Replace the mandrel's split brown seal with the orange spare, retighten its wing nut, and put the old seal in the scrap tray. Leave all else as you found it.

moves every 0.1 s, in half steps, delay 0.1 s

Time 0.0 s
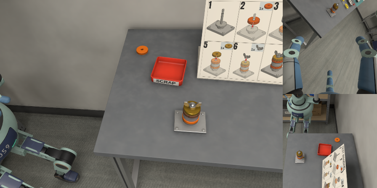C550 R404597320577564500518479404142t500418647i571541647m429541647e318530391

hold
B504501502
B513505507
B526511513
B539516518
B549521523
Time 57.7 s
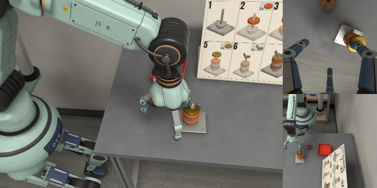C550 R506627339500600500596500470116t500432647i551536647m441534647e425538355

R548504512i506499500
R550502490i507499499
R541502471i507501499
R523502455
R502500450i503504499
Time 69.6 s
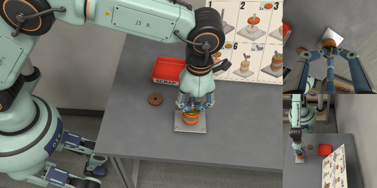C550 R523629347500600501493501400015t500484646i513506645m487510645e440549357

hold
R498498502t501513494i482496491m508482492
Rt500506498i492498497m504494498
Rt500499500i501500500m499500500
R498496500t500497500i502501500m497501500
Rt500495500i503502500m495501500
R500496500t500485500i512509500m485506501
R500482502t500474500i524516500m471513500
R498468508498500498500t500477500i522514501m467514499
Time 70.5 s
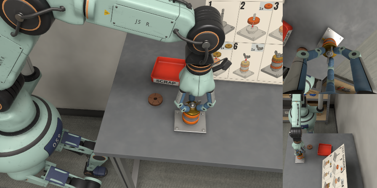C550 R523628347500600500493500400026t500477646i518509646m483513646e440549357

R493470538494490486500m478510499
R482484569487478472500m494502500
R461510579483474467500m504498501
R442534570485478468500i501501500
R430548554487480472500
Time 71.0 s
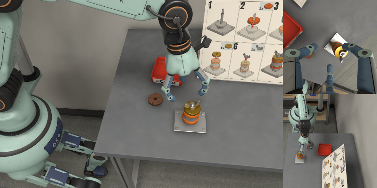C550 R518625361520598492506490401077t500454646i539522647m458524646e427539362

R423554543489484476500
R421556537491488480500
R423556535494490486500
R439544526498492492500
R459530517
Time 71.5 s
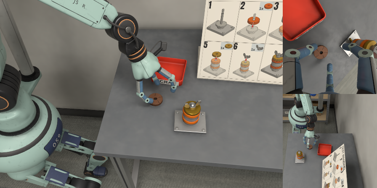C550 R499640371539591487516479403076t500454646i540523647m460523646e409530364

R478516509500500500500
R492508502
R498502500
hold
R500500500
hold
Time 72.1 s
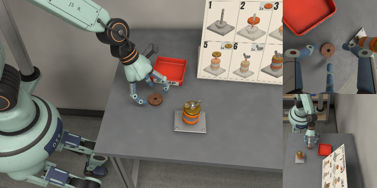C550 R495643373540591487516479404076t500454646i540523647m460523646e407529365

hold
hold
R510508494500498500500
R520518487
R522520489
R516520491
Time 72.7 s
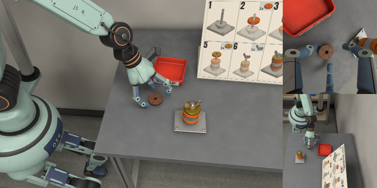C550 R497645371540591487517479404076t500454646i540523647m460523646e410530365

R510518496
R508516498
R506510498
hold
hold
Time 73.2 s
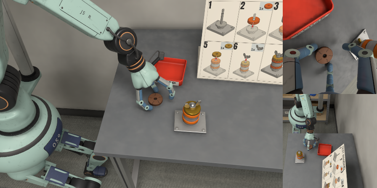C550 R499648370540591487517479404075t500454646i540523647m461523646e414532365

R504504500t500511501i490494500m510494501
R504502500
Rt500512500i490494500m510494500
Rt500503499i497498499m503498499
R500500498t500505498i494497498m506495498
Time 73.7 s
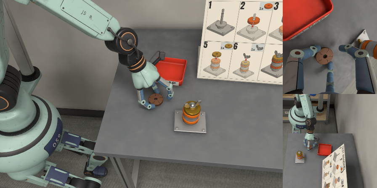C550 R500648370540591487517479404057t500463647i531518647m468519647e414532365

Rt500508497i491495496m511492496
Rt500510497i490494497m512491496
R500498500t500511497i491495497m512490496
R500488500i495497499m510489497
R500476506500496500500t500511498m509488497
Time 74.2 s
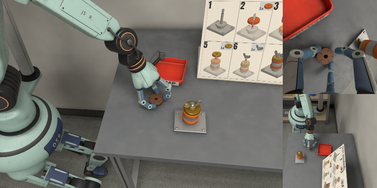C550 R500648370540591487517479404045t500465646i519511643m472521646e414532365

R505462530500476502500m509487496
R510450556498454506500
R510448572498440506500
R513452580500436504500m509486496
R513464584502434500500
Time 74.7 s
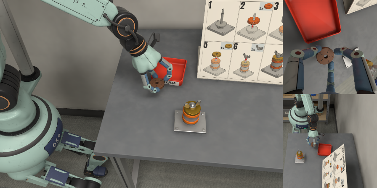C550 R502636383539592500550479416044t500466647i518510643m472521646e409530365

R513480582504438496500
R512494568504454496500m508485496
R510504554504472496500
R505504532504486498500
R502502512
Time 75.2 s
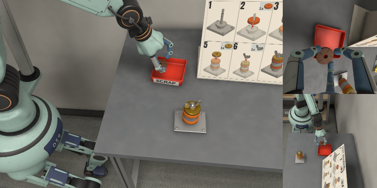C550 R505633402538591518579479443044t500465647i518510643m471520646e412530367

hold
R500502500
hold
hold
hold
R522508509
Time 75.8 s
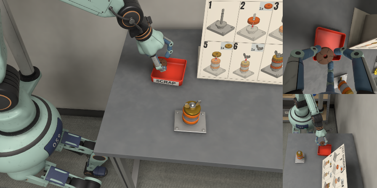C550 R505633402537591520580479444044t500465647i518510643m471520646e412531367

R545516521
R555526526m508485496
R549534522
R531546515
R512550506
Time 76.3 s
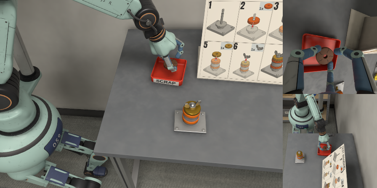C550 R516640407537591519580479444045t500465647i518510643m470519646e423536371

R502542502
R498530500
hold
R498506498
hold
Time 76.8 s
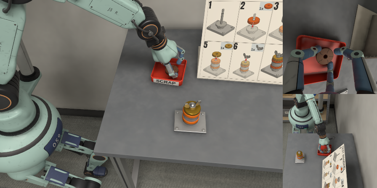C550 R516647408537591520580479444045t500466647i518510643m469519647e428540373

hold
R500504500t500505498m505493498
Rt500501500m500500501
R500502500t500498500i502501500m498501500
R500496500t500496500i504502500m496501500
R500472500t500489500i515508502m491503500
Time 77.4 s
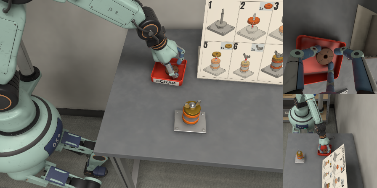C550 R517647408537591520580479444046t500465646i518510643m469521647e428540373

R496440498t500489500i516509503m490503500
R478424493t500494500i514509503m495501500
R460422487t500499500i509505502m500499500
R447424484t500502500i505503501
R443422482
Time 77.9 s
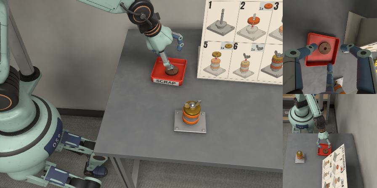C550 R510630406538590520580479444072t500455647i536521646m460523647e418533370

R441422482
R443428482
R453440486
R468458489
R484480495
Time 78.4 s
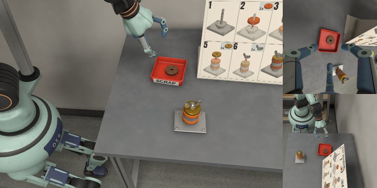C550 R496612401538590520580479444072t500456647i538521646m462522647e398526363

R496494498
hold
hold
hold
hold
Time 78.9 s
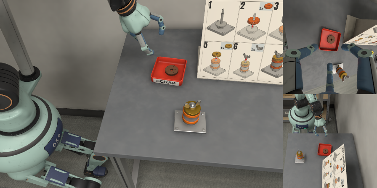C550 R495610401537591520580479444072t500456647i538521646m462522647e395525362

hold
hold
hold
hold
hold
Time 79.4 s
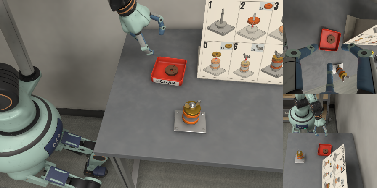C550 R495610401537591520580479444072t500456647i538521646m462522647e395525362

done
